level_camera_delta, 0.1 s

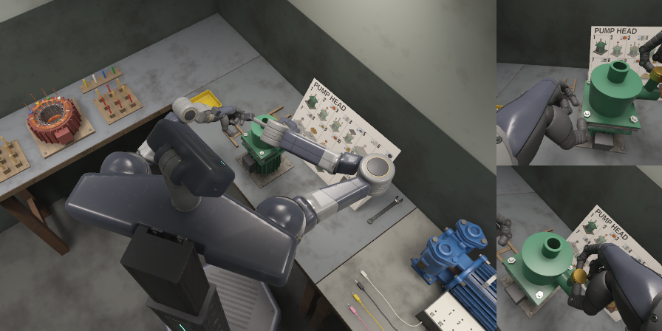R 67 1209 835, -12 99 8, 54 0 84, 11, tips 18 28 106, 25 64 108, 6 44 70, -10 40 63, -21 40 56. L -70 1253 910, 50 82 -28, -50 1 -86, 13, tips 17 -27 107, 17 -67 108, 7 -43 74, -10 -40 66, -21 -39 59. Base. Camera 1466, -3 86 52, 100 3 0

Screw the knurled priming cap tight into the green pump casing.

R497501501500503500489t501518492i497482490m500500498r500500498l500501499 L499500501500500500499t500501500i500499500m500500500r500500500l501500500 B500500500
